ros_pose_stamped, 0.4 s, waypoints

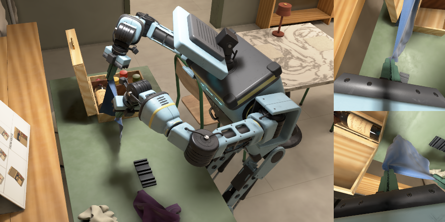R 516 -269 319, 37 -4 -93, -42 88 -20, 2. L 544 -82 258, 23 -50 -83, -96 2 -28, 2. Base. Camera 888 1020 1192, -35 -70 -62, -90 43 3
right_pose: {position: {x: 0.5164, y: -0.2690, z: 0.3195}, orientation: {x: -0.233, y: 0.954, z: -0.063, w: 0.178}}
right_gripper: {position: 0.0023}
left_pose: {position: {x: 0.5440, y: -0.0820, z: 0.2583}, orientation: {x: 0.642, y: -0.710, z: 0.276, w: 0.087}}
left_gripper: {position: 0.0017}
base: {forward: 0.0000, left: 0.0000, turn_left: 0.000}

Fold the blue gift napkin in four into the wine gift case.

right_pose: {position: {x: 0.5145, y: -0.2777, z: 0.3041}, orientation: {x: -0.285, y: 0.940, z: -0.071, w: 0.172}}
right_gripper: {position: 0.0048}
left_pose: {position: {x: 0.5446, y: -0.0805, z: 0.2816}, orientation: {x: 0.630, y: -0.736, z: 0.246, w: 0.022}}
left_gripper: {position: 0.0003}
base: {forward: -0.0005, left: 0.0000, turn_left: 0.000}
